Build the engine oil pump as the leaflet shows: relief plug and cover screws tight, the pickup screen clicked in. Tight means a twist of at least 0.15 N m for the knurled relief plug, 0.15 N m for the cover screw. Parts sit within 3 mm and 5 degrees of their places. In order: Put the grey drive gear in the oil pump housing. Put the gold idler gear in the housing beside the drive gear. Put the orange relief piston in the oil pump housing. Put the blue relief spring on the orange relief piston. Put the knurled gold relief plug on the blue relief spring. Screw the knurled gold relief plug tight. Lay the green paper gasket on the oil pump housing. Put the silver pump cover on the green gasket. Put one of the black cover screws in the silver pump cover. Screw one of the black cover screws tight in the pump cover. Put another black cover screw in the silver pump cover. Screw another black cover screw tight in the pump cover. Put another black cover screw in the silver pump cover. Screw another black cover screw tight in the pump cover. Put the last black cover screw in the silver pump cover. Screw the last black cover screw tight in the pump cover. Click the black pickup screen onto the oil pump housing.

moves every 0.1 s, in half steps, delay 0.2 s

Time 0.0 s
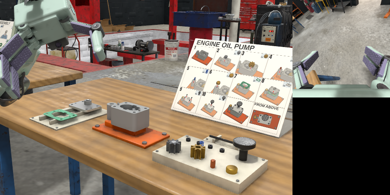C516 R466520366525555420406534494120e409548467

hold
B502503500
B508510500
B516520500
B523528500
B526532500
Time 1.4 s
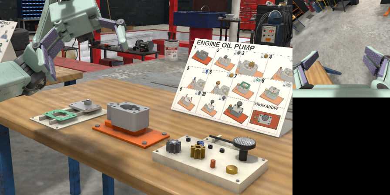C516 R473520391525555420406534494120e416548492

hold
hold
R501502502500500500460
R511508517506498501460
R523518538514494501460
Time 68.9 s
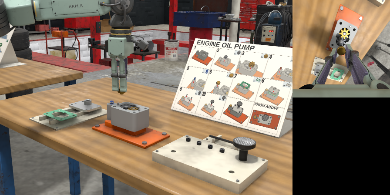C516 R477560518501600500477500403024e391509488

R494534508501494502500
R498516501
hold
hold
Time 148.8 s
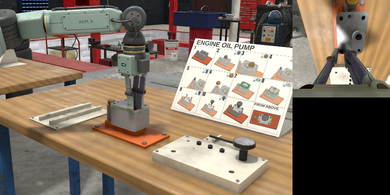C516 R491570498500600500551500586017e401517491

R503498500500384500500e501474492
R501500502498382501500
R501500502498382501500
R502500499500384500500e500498500
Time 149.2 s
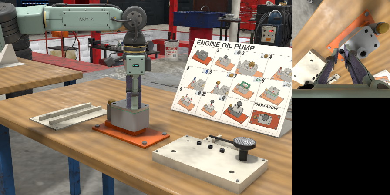C516 R491570498500600500467500594017e401512489

R501498502500382500500e500508503
R501500502500384500500
R500502503500380500500e500500500
R500500500500382500500e498502501
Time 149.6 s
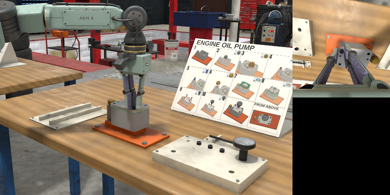C516 R491570498500600500407500537017e402512489

R498500501500382500500
R498500501498382501500e500500500
R498500501498384501500
R500500500500382500500
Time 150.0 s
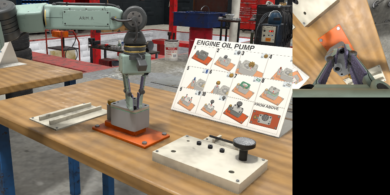C516 R491570498500600500412500453017e401511489

R498500501501388502500
R498500501500430500500
R501500502
R500500500500496500500
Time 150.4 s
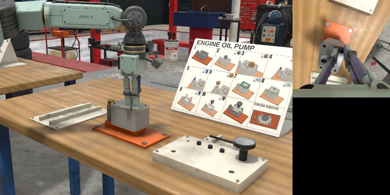C516 R491570499500600500466500406017e401509488

hold
R500500500500508500483
R500500500500544500500
R502500499500582500500e501520507
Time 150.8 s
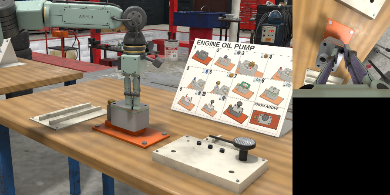C516 R491570499500600500466500406017e401509488

R502500499500602500500
R500500500500608500500e501522507
R500502500499606498500
R500502500500608500500e499520506
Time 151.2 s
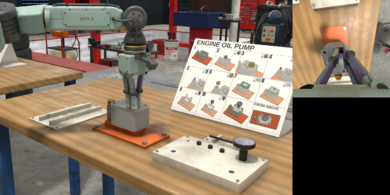C516 R491570498500600500414500448009e402514490

R500502500500608500500
R499502498500608500500e499522506
R499502498499604498500
R499502498499606498500e498518504
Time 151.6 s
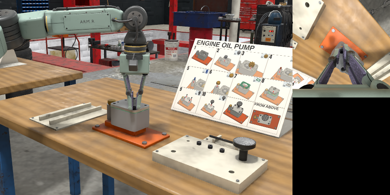C516 R491570498500600500403500525009e402518491

R499502498499608498500
R499502498500608500500e500514503
R497502500500606500500
R497502500500606500500e500514503
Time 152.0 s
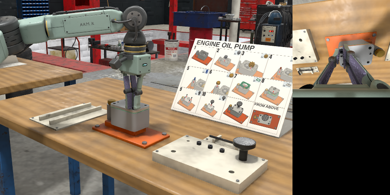C516 R491570498500600500448500585009e402522492

R498502501499592498500
R498502501499578498500
R498502501500568500500e498508501
R500502500500568500500
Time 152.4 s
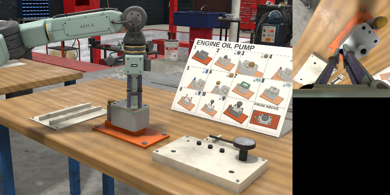C516 R491570498500600500514500599009e402525492

R498502501500570500500
R498502501500568500500e498508501
R498502501500570500500
R498502501500568500500
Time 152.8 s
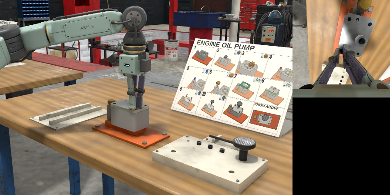C516 R491570498500600500560500580009e403527493

R498502501500568500500e497500500
R498502501500570500500e495476497
R498502501500570500500e495478497
R500500500500500500500e500500500
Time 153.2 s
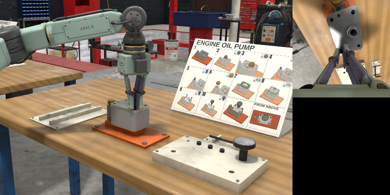C516 R491570498500600500591500542008e402526493

hold
hold
hold
hold
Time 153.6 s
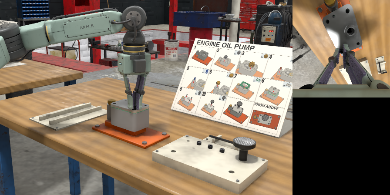C516 R491570498500600500591500541008e402526493

R500500500500498500510
R500500500500500500508
R500502500500500500500
hold
R500500500
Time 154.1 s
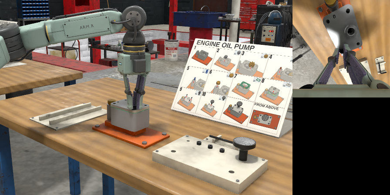C516 R491570498500600500591500541017e402526493

hold
hold
R500496500
R502478499500498500500
R506460498500492500500e506458492
